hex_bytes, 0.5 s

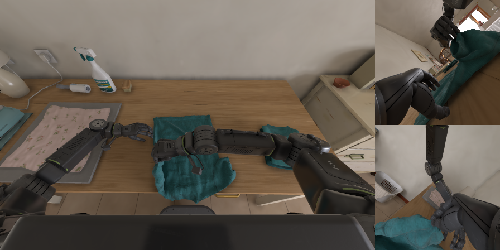R -105 471 181, -39 92 0, -92 -39 0, 0, tips 12 36 104, 18 44 106, 3 40 106, -11 38 102, -23 40 92. L -193 563 325, 63 78 5, -78 63 -6, 46, tips 12 -10 105, 18 -69 106, 3 -69 105, -11 -69 102, -24 -70 92. Base. Head 0 54. Camera 1403, 0 81 58, 100 0 0

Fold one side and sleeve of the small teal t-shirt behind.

800800800800800800FFF8008008008008008008008008008008008008008008008296489A68008008006F3800800800800800800800800800800800800800800800800800800800800
